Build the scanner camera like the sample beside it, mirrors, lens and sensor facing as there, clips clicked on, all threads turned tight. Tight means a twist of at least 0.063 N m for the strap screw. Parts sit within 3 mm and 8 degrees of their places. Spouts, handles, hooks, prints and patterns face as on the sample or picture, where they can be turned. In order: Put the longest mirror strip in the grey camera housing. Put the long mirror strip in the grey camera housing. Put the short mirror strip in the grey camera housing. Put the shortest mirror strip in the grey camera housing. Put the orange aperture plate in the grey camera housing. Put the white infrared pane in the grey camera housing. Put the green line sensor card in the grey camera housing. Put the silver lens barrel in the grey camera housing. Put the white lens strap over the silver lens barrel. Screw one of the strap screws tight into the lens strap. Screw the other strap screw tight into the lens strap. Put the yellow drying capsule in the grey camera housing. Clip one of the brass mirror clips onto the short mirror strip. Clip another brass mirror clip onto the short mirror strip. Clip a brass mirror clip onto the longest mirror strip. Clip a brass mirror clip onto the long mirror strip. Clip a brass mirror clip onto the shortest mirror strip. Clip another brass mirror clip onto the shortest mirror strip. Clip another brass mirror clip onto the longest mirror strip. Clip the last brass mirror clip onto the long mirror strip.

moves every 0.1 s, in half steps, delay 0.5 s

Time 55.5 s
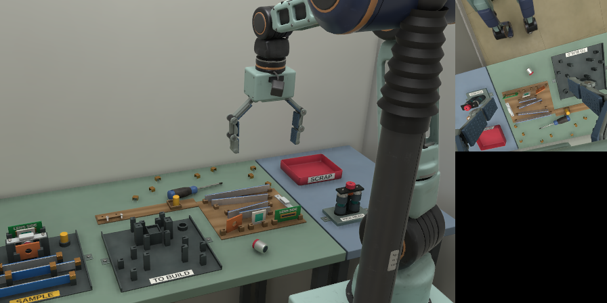C526 R524630526500600500408500461138e567538453

hold
B505502500
B516506500
B531511501
B543515501
B549517501
B550518501
B544516501
B533512500
B519507500
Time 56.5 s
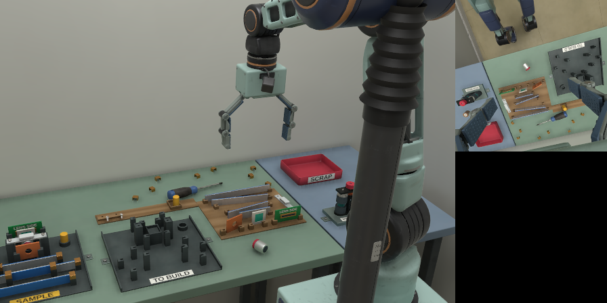C526 R518630533500600500408500461138e562538458

hold
hold
hold
hold
hold
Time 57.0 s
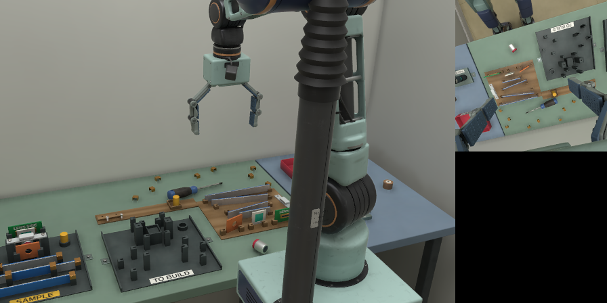C526 R501630551501600500408501461138e545538477

hold
R501518502500496500500
R502538509500490500460
R505558525500476500460
R510572541500460500460
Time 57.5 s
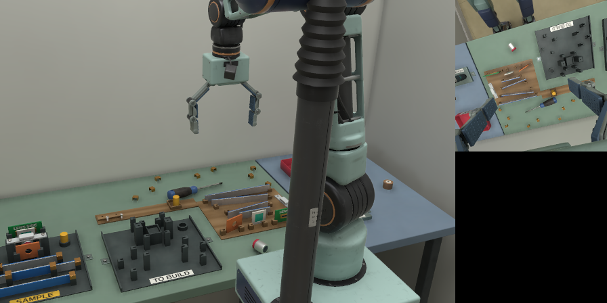C526 R501630551501600500408500461138e544538478

R516580560500442500460
R520584574500426500460
R522582580501418502460
R523578582501414502460
R523574582503414500466
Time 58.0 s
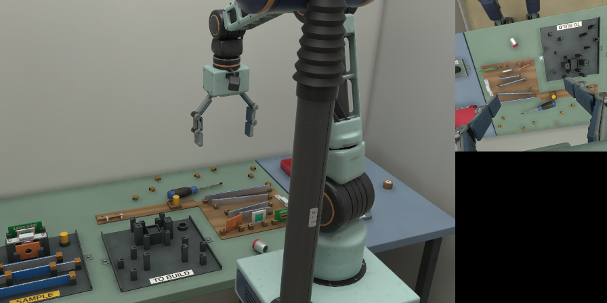C526 R502640555501600500414500449120e541539481

R521572582503418500500
R520568574503424500500
R517564564501434502500
R514558551501448502500
R511552538503460500500
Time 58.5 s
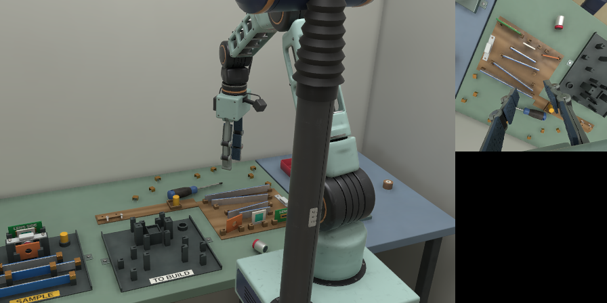C526 R507662575501600499470499405048e533547502

R505542522503476500500
R502532512503488500500
R501516504
R500504500
hold
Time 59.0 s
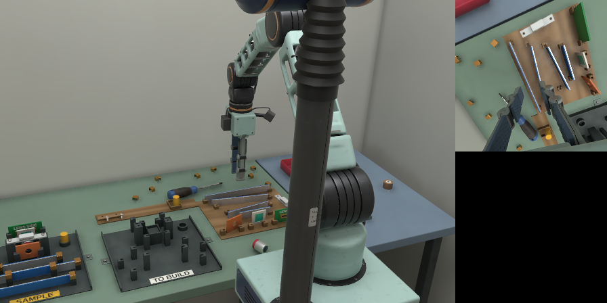C526 R512680593501600498531498405036e534560523

R500500500
R500500500500500500481
hold
hold
hold
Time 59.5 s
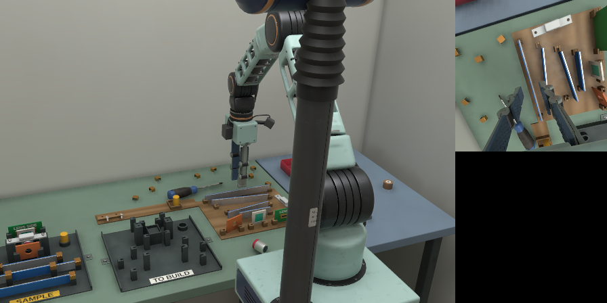C526 R513686595501600500539500408036e534564527

R500502500
R500510500
R502520499
R502526499
R500526500
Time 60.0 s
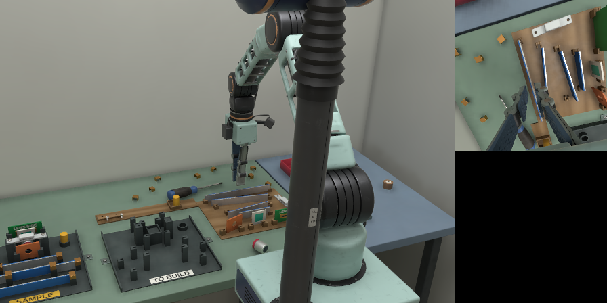C526 R513686595501600500539500408017e534564527

R499522498
R500520500
R500518500
R500516500
hold
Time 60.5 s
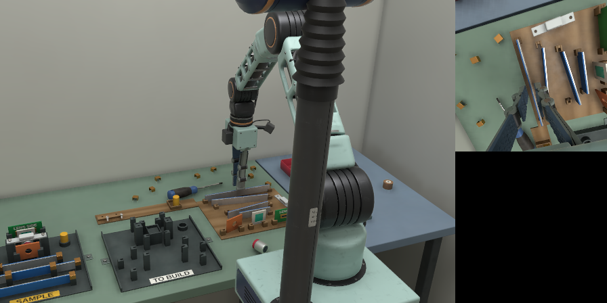C526 R513690594501600500539500408017e534565529

R500504500
R500500500500500500483
hold
hold
hold
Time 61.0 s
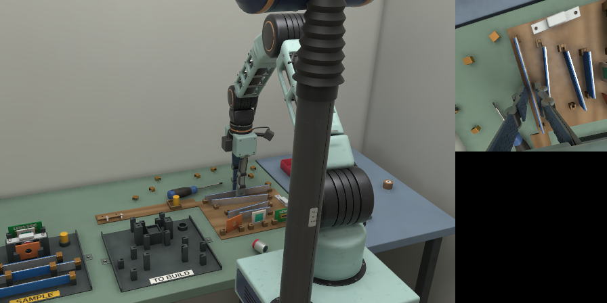C526 R513695594501600500539500408017e533568531

hold
hold
hold
hold
R500484500
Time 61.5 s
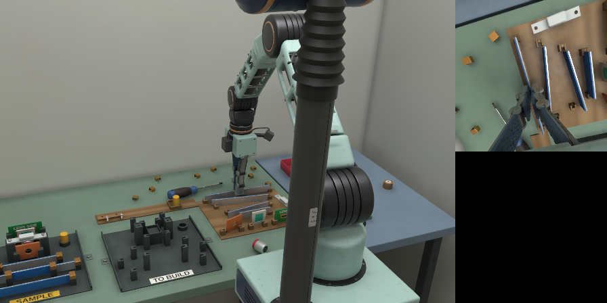C526 R513695594501600500539500408004e533568531

R497466497
R490452482
R478450461
R461454437
R448462416
R441472403
R440478399
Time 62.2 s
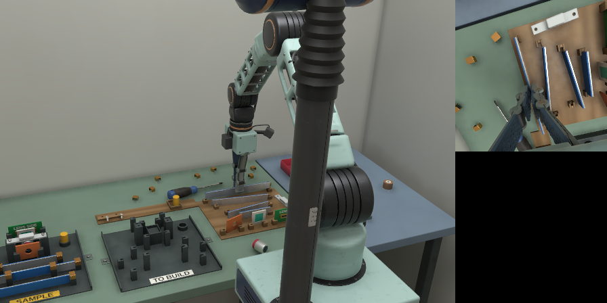C526 R513692594501600500539500408003e533566530

R439486398e479470440
R440492399
R440498399
R440500399
R439504398
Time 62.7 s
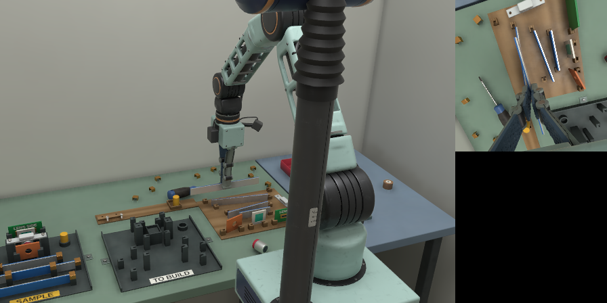C526 R501681576501600501539500408003e531554515

R440508399
R441514401
R445520408
R455524423
R464526441
